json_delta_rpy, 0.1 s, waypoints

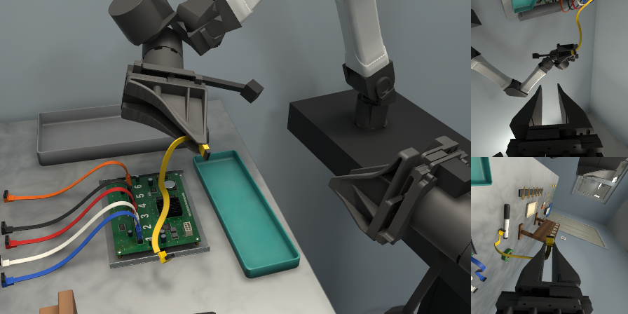R 497 -106 188, 32 92 -21, -14 27 95, 13. L 380 38 190, 21 -97 13, 96 23 14, 30. Camera 705 411 548, -37 -74 -56, -90 43 3

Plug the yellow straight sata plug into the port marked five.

{"right": {"position": {"x": 26.7, "y": -11.7, "z": -12.4}, "rotation": {"roll": -9.5, "pitch": 0.2, "yaw": -6.3}, "grip": 0.10}, "left": {"position": {"x": -5.1, "y": 6.7, "z": -0.4}, "rotation": {"roll": -0.1, "pitch": 0.0, "yaw": -0.1}}}
